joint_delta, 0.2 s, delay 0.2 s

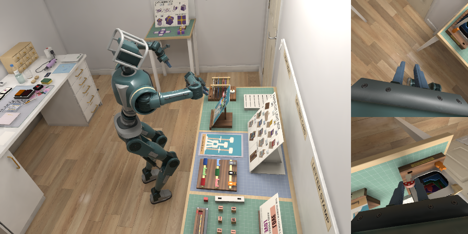R joints 89 14 -104 91 -128 76 119, 556 -24 79, 57 -9 -82, 47 85 23, 28. L joints 117 78 -103 133 84 -83 55, 395 298 214, 39 1 -92, 1 -100 0, 24. Torso joints 360. Base. Camera -163 -1524 1283, 21 73 -65, 91 -39 -13

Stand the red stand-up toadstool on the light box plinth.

R490487498475491492504472
